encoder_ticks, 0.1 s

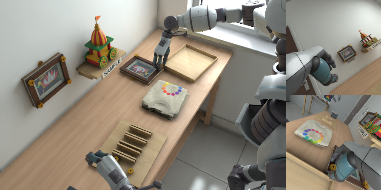R joints 89 57 -85 77 119 -60 -77, 729 -359 56, 1 1 -100, 13 99 1, 36, tips 21 30 153, 34 86 155, 9 86 155. L joints 122 113 -129 129 -81 -20 150, 533 471 248, 75 -15 -64, -63 13 -77, 24, tips 21 -35 153, 30 -80 155, 6 -80 155. Torso joints 489. Base. Camera 115 820 1112, 38 -60 -71, -85 -53 -1
3065,2696,1080,2922,3403,1367,1167,36,21,30,153,34,86,155,9,86,155,3439,3328,576,3515,1126,1824,3757,24,21,-35,153,30,-80,155,6,-80,155,489,0,0,2048

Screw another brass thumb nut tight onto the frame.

3074,2617,1097,2811,3404,1159,927,36,22,30,153,34,86,155,9,86,155,3440,3329,575,3514,1122,1824,3761,24,21,-35,153,30,-80,154,6,-80,155,489,0,0,2048
